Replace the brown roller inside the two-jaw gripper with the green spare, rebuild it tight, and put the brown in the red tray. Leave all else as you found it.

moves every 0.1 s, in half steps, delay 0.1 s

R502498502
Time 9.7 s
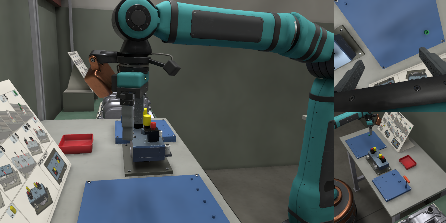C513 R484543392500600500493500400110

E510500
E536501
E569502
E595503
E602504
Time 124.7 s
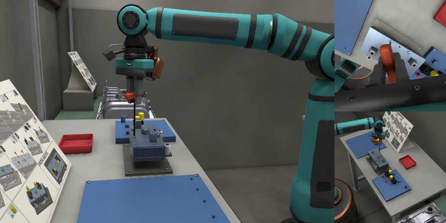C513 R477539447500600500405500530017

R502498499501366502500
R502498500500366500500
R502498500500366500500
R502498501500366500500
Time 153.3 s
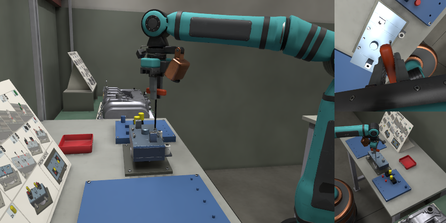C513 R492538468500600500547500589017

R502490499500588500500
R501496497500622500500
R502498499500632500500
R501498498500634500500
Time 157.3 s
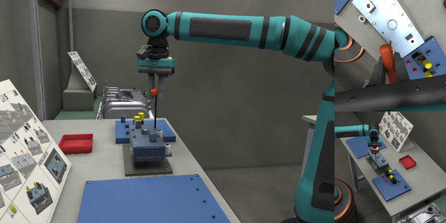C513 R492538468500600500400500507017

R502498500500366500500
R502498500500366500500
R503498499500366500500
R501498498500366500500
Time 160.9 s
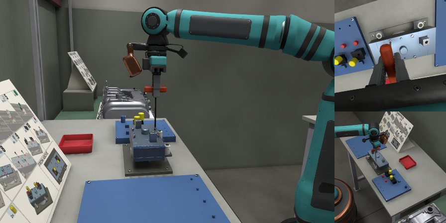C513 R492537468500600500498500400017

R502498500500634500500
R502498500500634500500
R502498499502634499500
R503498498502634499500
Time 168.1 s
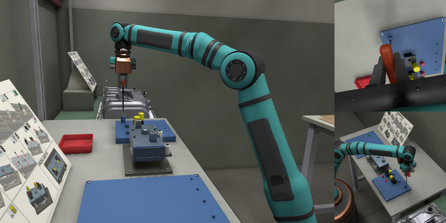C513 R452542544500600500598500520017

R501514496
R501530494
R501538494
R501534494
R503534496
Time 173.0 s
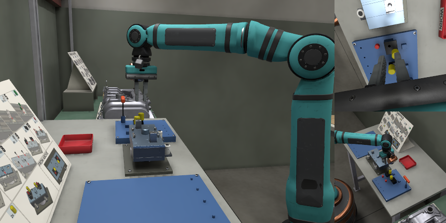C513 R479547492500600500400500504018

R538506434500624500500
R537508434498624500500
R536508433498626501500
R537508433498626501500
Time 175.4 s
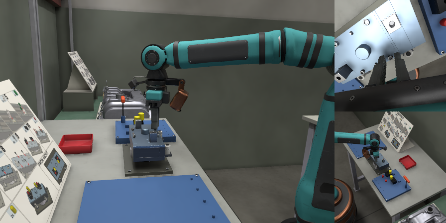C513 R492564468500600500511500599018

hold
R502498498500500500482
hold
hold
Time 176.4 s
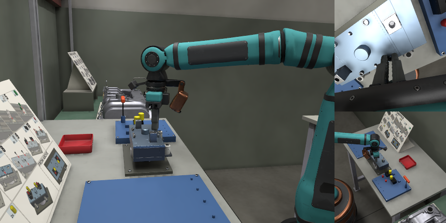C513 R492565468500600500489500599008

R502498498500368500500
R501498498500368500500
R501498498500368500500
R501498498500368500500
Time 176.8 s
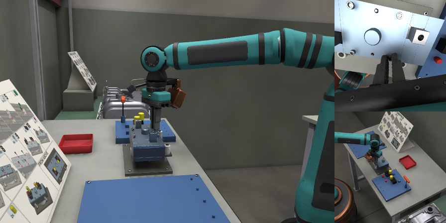C513 R492565468501600500427500568008

R502498499500368503500
R502498499499368503500
R501498498500370502500
R502498498500370500500
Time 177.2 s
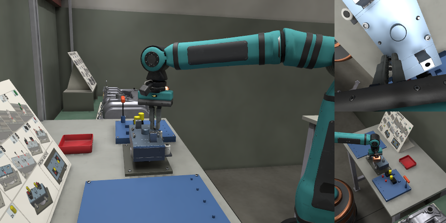C513 R492564468500600500400500494008

R502498498500370500500
R503498499500368500500
R503498499500368500500
R501498499500368500500
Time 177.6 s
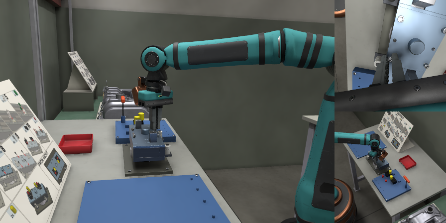C513 R492564468500600501435500424008

R502498499500370500500
R502498499498370501500
R502498500498370500500
R502498498500368500500
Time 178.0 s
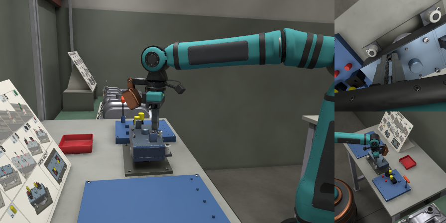C513 R492564468500600500509500400008

R502498498500368500500
R503498499500368500500
R501498498498370499500
R501498499501370499500
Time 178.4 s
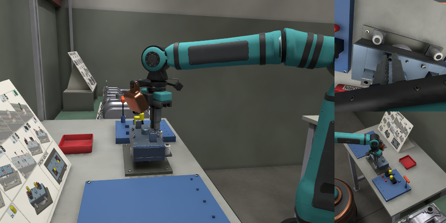C513 R492564468499600500584501446008

R502498499502370499500
R502498499500372500500
R502498500500404498500
hold
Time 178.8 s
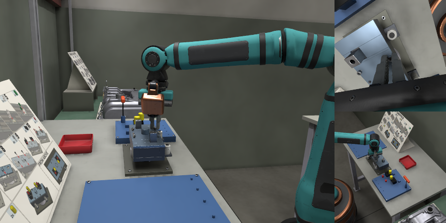C513 R492564468499600500599501512008

R502498498500484500500
hold
hold
R502478501
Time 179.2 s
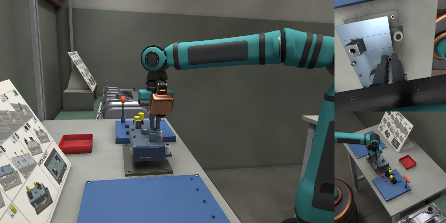C513 R492564468500600500597500526008

R503462505500506500500
R504454526500528500500
R505462553500558500500
R508478588500594500500
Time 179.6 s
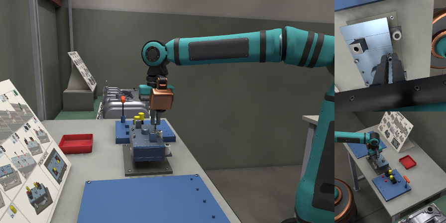C513 R492559470500600500599500517008

R510492612500618500500
R513508628502634500500
R512520631502638500500
R513528631502638499500
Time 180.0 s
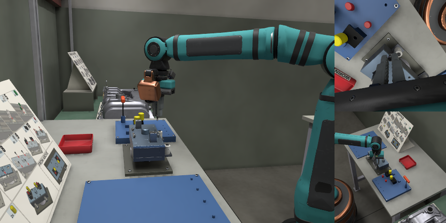C513 R494558489500600499585500448008

R513534629502636499500
R513538627501636498500
R514542626503634499500
R513542627504634501500
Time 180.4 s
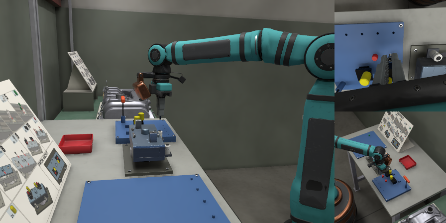C513 R496565515500600499508499400008

R513542621504630500500
R511536601502610500500
R509530575502584499500
R505516543502548499500
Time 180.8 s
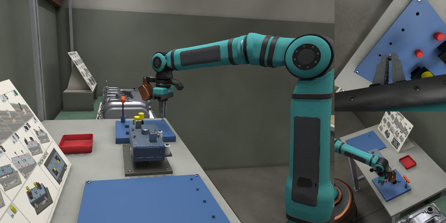C513 R498572533500600499446499416008

hold
hold
R502498499
hold
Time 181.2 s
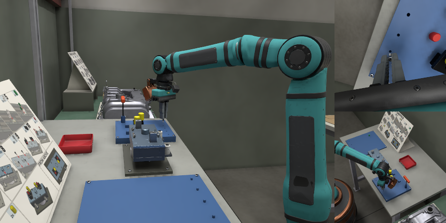C513 R498573537500600500434500424008

hold
R502502499
R502504499
R502508499
R502508499
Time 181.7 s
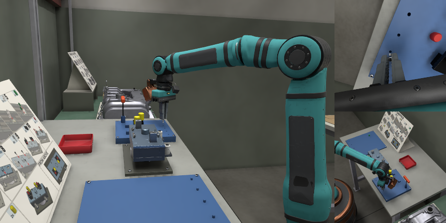C513 R498575537500600500435500424008

R502508499
R502508499
R502510499
R500512497
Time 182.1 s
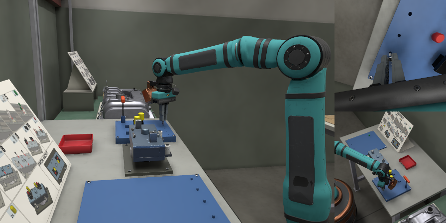C513 R498577537500600500435500424008

R500512497
R502512499
R502512499
R502510499
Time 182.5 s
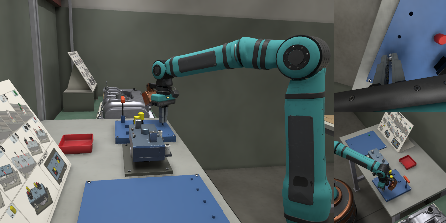C513 R498579537500600500435500424008

R502510499
R502510499
R502508499
hold
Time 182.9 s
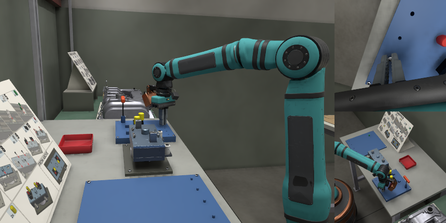C513 R498581537500600500435500424008

hold
R502498499
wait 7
R502498499500500500515
R502498499500500500510
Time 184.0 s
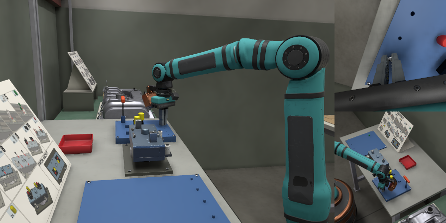C513 R498581537500600500435500424021

hold
hold
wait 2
R502476493501504502500
R498456483501512502500
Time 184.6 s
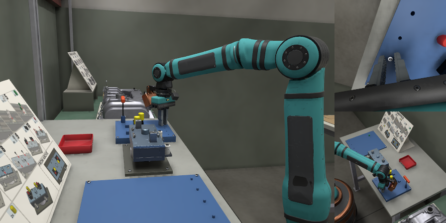C513 R498581537500600500435500424018

R493434456501532502500
R485428424500554500500
R479432397500574500500
R476438384500584500500
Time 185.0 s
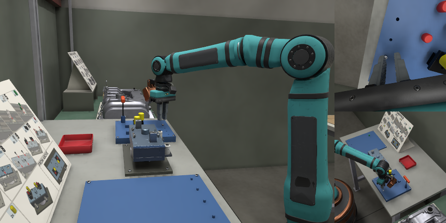C513 R495569526500600500416500446018

R474448378500590500500
R474450377500592500500
R474452375497592501500
R475450375498592502500
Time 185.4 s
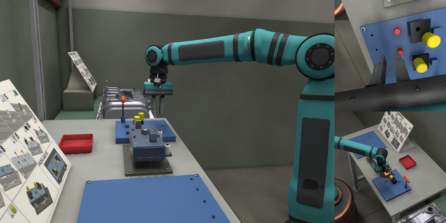C513 R491561507500600501400500491018

R474454374498592500500
R472456374498592500500
R471466373498594501500
R472474370498596501500
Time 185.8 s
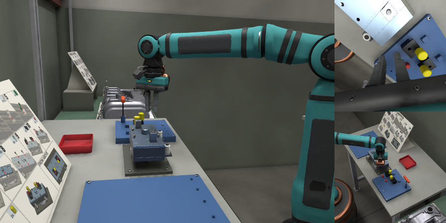C513 R486554485500600501411500546018

R472488367498598501500
R471498367498596501500
R471510372497594500500
R475518380497590501500
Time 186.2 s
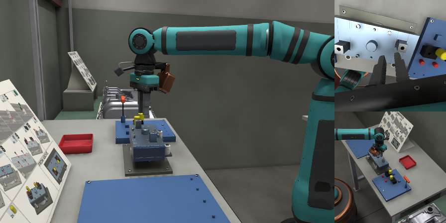C513 R480552459500600501459499591018

R480528408498570499500
R489532438498546499500
R495524471
R499512490498508502500
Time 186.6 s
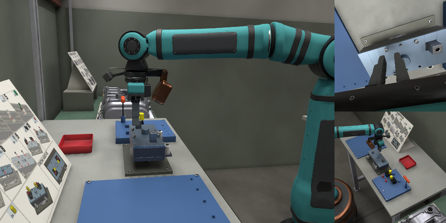C513 R477557447500600501491499600018

hold
hold
hold
R500514498
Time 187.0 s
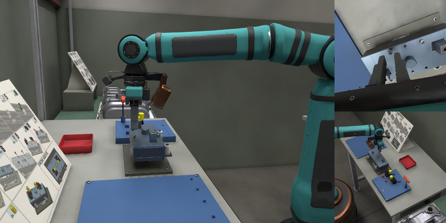C513 R477558446500600500493500600018

R502530498
R502538498
R502532500
R502518500
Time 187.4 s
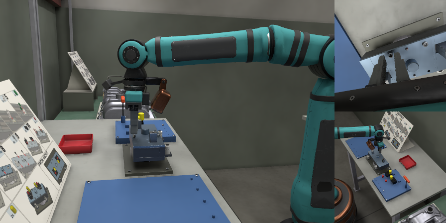C513 R477563446500600500492500600018

R502508500
hold
hold
R502498500500500500482
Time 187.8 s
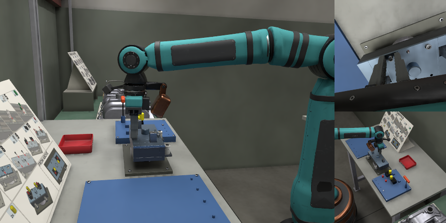C513 R477565446500600500492500600018

hold
hold
hold
hold
hold
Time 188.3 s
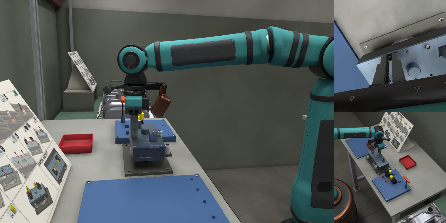C513 R477565446500600500492500600008

R502498498500456500500
R502498498500410500500
R502498498500376500500
R502498499500368500500
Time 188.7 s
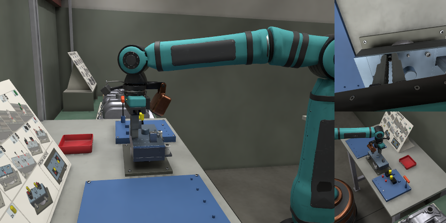C513 R477565446500600500444500583008

R501498498500368500500
R501498498500368500500
R503498498500368500500
R504498498500368500500
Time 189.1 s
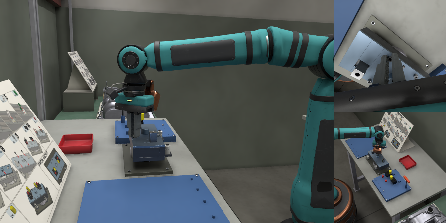C513 R477565446500600500404500526008

R501498498500368500500
R502498498500368500500
R502498498500366500500
R503498499500366500500
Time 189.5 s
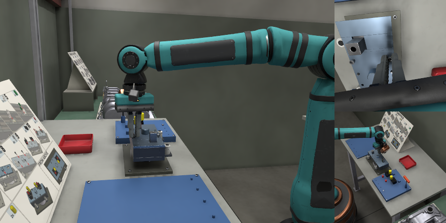C513 R477565446500600500414500448008

R503498499500368500500
R503498497500368500500
R503498498500368500500
R504498498500368500500
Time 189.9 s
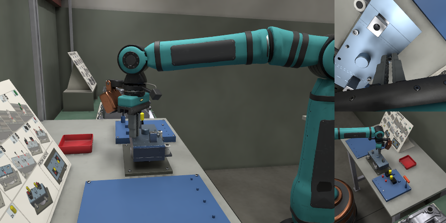C513 R477565446500600501479501402008

R502498498498370498500
R502498498498370498500
R502498498498368498500
R503498499500368500500
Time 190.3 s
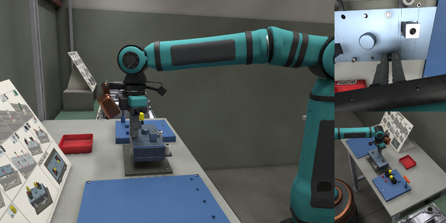C513 R477565446500600500556500417008

R503498499500368500500
R501498499500370500500
R502498499499368498500
R502498499499372498500
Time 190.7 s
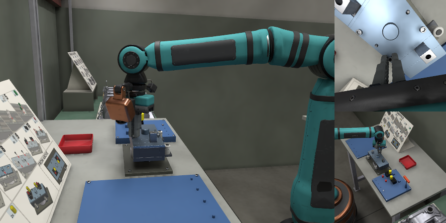C513 R477565446500600500600500493008

R502498500500404498500
R502498500500448500500
hold
hold
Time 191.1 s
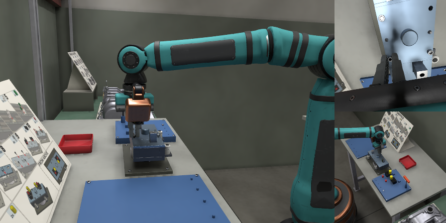C513 R477565446500600500597500526008

hold
R502478499
R504458501500502500500
R506440510500510500500
R508436525500522500500
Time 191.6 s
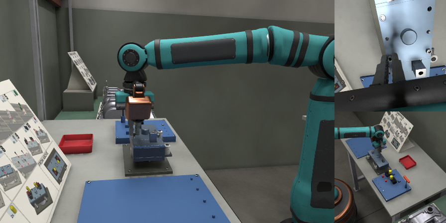C513 R477560446500600500597500525008

R518448554500548500500
R526462583500574500500
R534478607500594500500
R535488620500604500500
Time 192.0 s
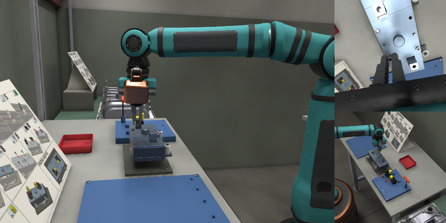C513 R481552459500600499599500486008

R536502624502608500500
R537514625502610499500
R538528622502608499500
R537538620503604500500
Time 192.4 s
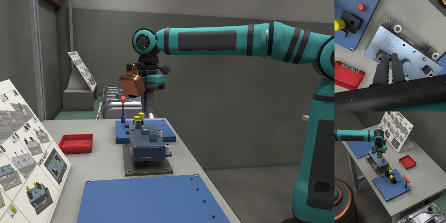C513 R486553478500600499575499434008

R535544617503602500500
R534548616503602499500
R535550617503602499500
R534552617502602499500
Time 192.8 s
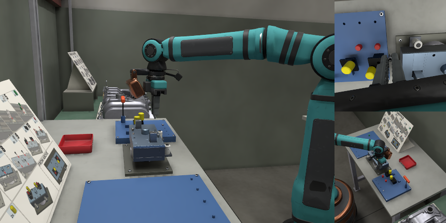C513 R493562502500600499513499401008

R535552616502602500500
R535550611502598500500
R529542592502582500500
R522534571502562499500
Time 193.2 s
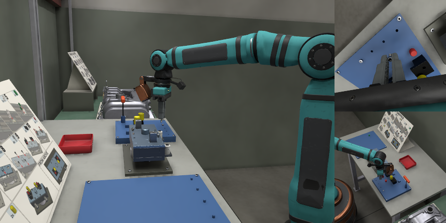C513 R498570519499600499461499408008

R512520538502536499500
hold
hold
hold
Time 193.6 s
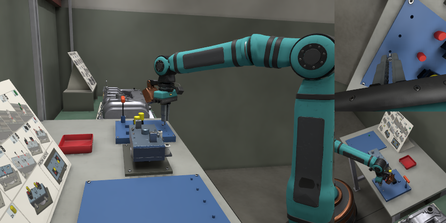C513 R500573526500600500442500419008

hold
hold
R502500499
R502502499
R502506499
